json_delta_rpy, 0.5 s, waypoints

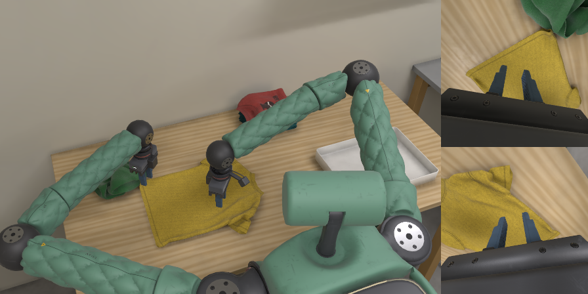R 541 74 149, 0 0 -100, -79 61 0, 30. L 727 280 146, 0 0 -100, 72 -69 0, 30. Base. Camera -457 446 1389, 68 -25 -68, -36 -93 -1

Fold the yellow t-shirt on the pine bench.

{"right": {"position": {"x": -9.2, "y": -121.8, "z": -0.4}, "rotation": {"roll": 0.2, "pitch": 0.2, "yaw": 27.9}}, "left": {"position": {"x": -46.2, "y": -16.1, "z": 0.1}, "rotation": {"roll": 0.0, "pitch": -0.2, "yaw": 19.0}}}
